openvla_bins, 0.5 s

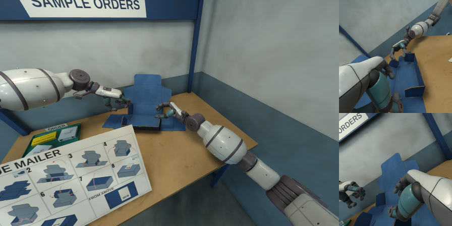R -74 -5 731, -94 22 28, 0 -78 62, 46, tips 24 26 153, 30 92 155, 6 93 154. L -300 -25 708, 16 72 67, -95 31 -10, 27, tips 24 -25 133, 25 -91 135, 8 -54 93. Base. Head 3 40. Camera 567, 0 -77 -64

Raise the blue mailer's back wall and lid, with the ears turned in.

128 132 131 128 128 128 112 125 125 128 128 128 128 128 128 128 128 128 128 128 128 128 58 128 128 128 128 128 128 128 128 128 128 128 128 128 128
